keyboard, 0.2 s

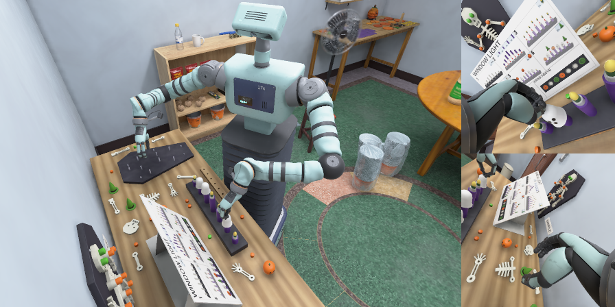R -379 707 851, 0 100 0, -5 0 -100, 45, tips 12 11 104, 20 68 105, 5 68 105. L -29 820 600, -1 100 -1, 67 2 74, 0, tips 14 -41 100, 19 -46 103, 5 -44 102. Base. Camera 957, -1 65 76, 100 2 0

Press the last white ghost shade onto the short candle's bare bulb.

L> d2 f7 w1 thumb -2 11 7 index 1 -5 3 middle 0 -5 4
